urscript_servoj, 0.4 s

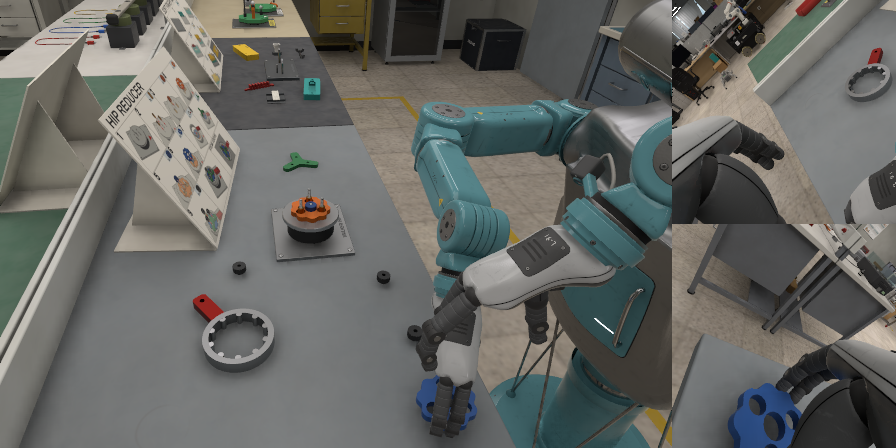R joints 111 -4 -91 78 81 -55 26, 523 179 883, 0 0 -100, 49 87 0, 67, tips 15 6 124, 24 88 125, 7 88 125. L joints 125 52 -72 111 81 -97 57, 540 232 1061, 1 0 -100, -100 0 -1, 96, tips 15 12 123, 21 -106 124, 4 -106 125. Torso joints 155. Base. Camera 750 490 1409, -18 -79 -58, -98 19 3
servoj([1.9459, -0.0682, -1.5963, 1.3573, 1.4080, -0.9596, 0.4452]) # right
rq_move(76) # right
set_thumb([0.015, 0.006, 0.124]) # right
set_index([0.024, 0.088, 0.125]) # right
set_middle([0.007, 0.088, 0.125]) # right
servoj([2.1793, 0.9139, -1.2579, 1.9403, 1.4053, -1.6894, 0.9874]) # left
rq_move(0) # left
set_thumb([0.015, 0.012, 0.123]) # left
set_index([0.021, -0.106, 0.124]) # left
set_middle([0.004, -0.106, 0.125]) # left
set_torso([0.155])
set_base([0.000, 0.000, 0.0000])

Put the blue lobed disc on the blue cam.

servoj([2.0274, 0.1372, -1.4847, 1.4543, 1.5637, -1.0794, 0.2810]) # right
rq_move(116) # right
set_thumb([0.015, 0.015, 0.124]) # right
set_index([0.024, 0.084, 0.126]) # right
set_middle([0.007, 0.083, 0.125]) # right
servoj([2.1774, 0.9142, -1.2589, 1.9411, 1.4040, -1.6878, 0.9879]) # left
